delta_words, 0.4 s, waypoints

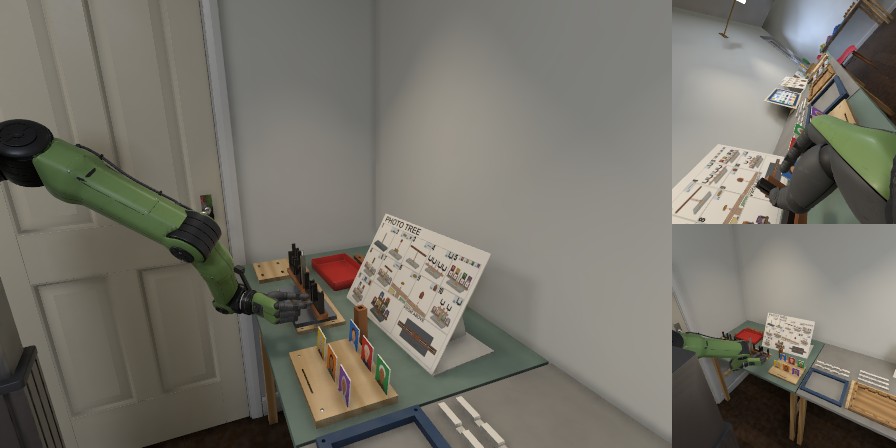R -93 444 836, 96 1 27, 27 0 -96, 11, tips 15 28 125, 15 66 125, 7 44 74, -9 40 66. Base. Camera 558, -1 28 96, 100 3 0

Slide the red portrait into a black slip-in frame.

R up 92 away 1 tipaway 0 close 1t500500500i500499500m499500499r500500500 B500500500
